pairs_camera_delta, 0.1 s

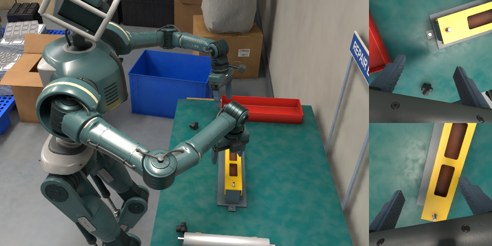R 142 111 1347, -4 66 75, 93 -25 27, 85. L 154 -89 1586, 14 89 43, -57 43 -70, 75. Base. Camera 1827, 0 -81 -59

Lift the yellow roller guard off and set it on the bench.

R: position x=+10 y=-10 z=+17 rotation rx=+2.0 ry=+6.1 rz=+5.6 | L: position x=+0 y=-8 z=+3 rotation rx=+0.9 ry=+17.3 rz=+7.0 | base forward=+0 left=+0 turn_left=+0.0
